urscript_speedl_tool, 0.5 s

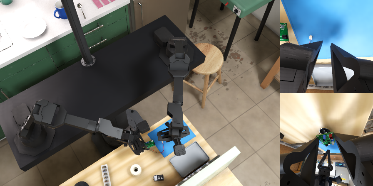R -34 1328 429, 55 83 1, -39 24 89, 34. L 96 1332 457, -8 100 3, 97 7 22, 19. Camera 1362, -4 88 48, 100 4 0

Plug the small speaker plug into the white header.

speedl(in_tool([0.029, -0.051, -0.022, -0.20, -0.07, -0.52]), a=5) # right
rq_move(142) # right
speedl(in_tool([-0.001, -0.072, 0.023, 0.00, 0.02, 0.02]), a=5) # left
rq_move(182) # left
